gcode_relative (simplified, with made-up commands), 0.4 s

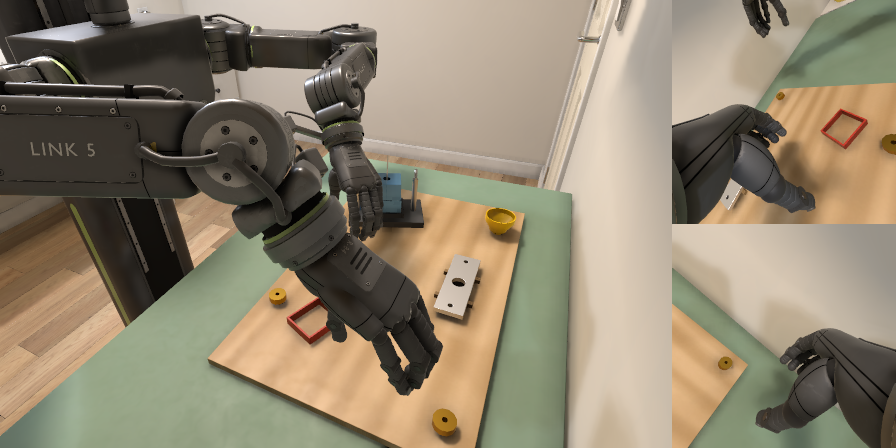R 656 -299 971, -1 1 -100, 100 0 -1, 58, tips 13 4 104, 18 74 105, 4 74 105, -10 75 102, -23 75 92. L 509 -52 909, -5 -14 -99, -79 61 -4, 70, tips 13 2 105, 18 -81 105, 4 -81 105, -11 -81 102, -23 -80 90. Base. Camera 736 -518 1261, -38 73 -57, 90 44 -4

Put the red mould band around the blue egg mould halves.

T1 G91 G1 X0.0 Y-0.7 Z-0.2
T2 G91 G1 X-1.1 Y-73.0 Z-47.3 A-1.8 B3.8 C10.3 S69.9
